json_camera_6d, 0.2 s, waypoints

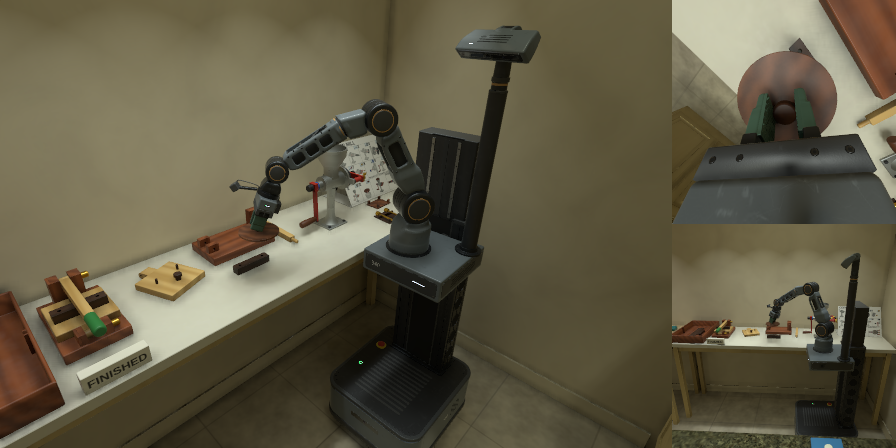R -248 1 1239, -38 87 32, -25 -43 87, 27. Base. Camera 745, 2 -90 -44
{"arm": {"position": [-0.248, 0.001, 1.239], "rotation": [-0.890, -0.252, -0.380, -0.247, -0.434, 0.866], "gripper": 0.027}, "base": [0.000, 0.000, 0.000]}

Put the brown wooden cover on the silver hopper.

{"arm": {"position": [-0.228, -0.044, 1.257], "rotation": [-0.907, -0.287, -0.309, -0.162, -0.440, 0.883], "gripper": 0.000}, "base": [0.000, 0.000, 0.000]}
